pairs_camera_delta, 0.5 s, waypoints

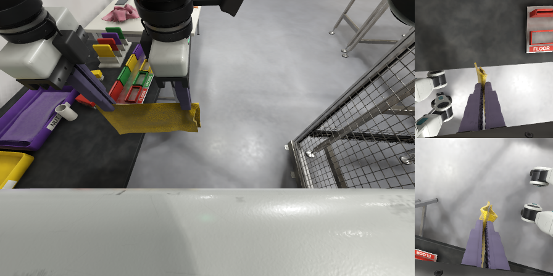R -53 -87 355, 0 41 91, 1 91 -41, 6. L -243 -82 351, 0 41 91, -1 -91 41, 5. Base. Head 0 60. Camera 465, 0 -50 -87

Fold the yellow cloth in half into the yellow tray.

R: position x=+0 y=+0 z=+0 rotation rx=+0.0 ry=+0.1 rz=+0.0 grip=+1 | L: position x=+0 y=+0 z=+0 rotation rx=+0.1 ry=+0.0 rz=+0.1 grip=-1 | base forward=+133 left=+0 turn_left=+0.0
